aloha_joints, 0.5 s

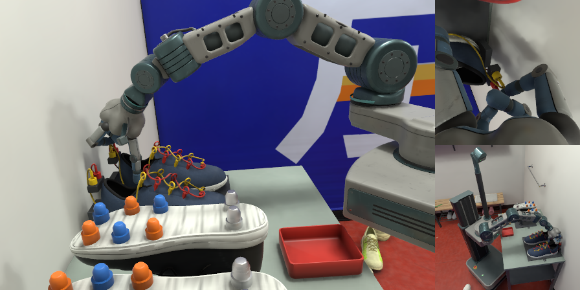R joints 19 -75 55 63 25 21 22, 696 402 150, 65 24 -72, 70 17 69, 83, tips 0 -126 136, 7 0 129, 0 -24 98, -7 0 129. Torso joints 570. Base. Camera -122 708 433, 72 -60 -34, -66 -75 -7
[0.335, -1.302, 0.968, 1.102, 0.438, 0.366, 0.388, 0.52, 0.000, -0.126, 0.136, 0.007, 0.000, 0.129, 0.000, -0.024, 0.098, -0.007, 0.000, 0.129, 0.570, 0.000, 0.000, 0.000]

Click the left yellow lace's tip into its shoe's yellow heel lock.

[0.337, -1.307, 0.952, 1.108, 0.445, 0.374, 0.384, 0.52, 0.000, -0.126, 0.136, -0.001, 0.000, 0.123, 0.000, -0.024, 0.098, 0.000, 0.000, 0.123, 0.570, 0.000, 0.000, 0.000]
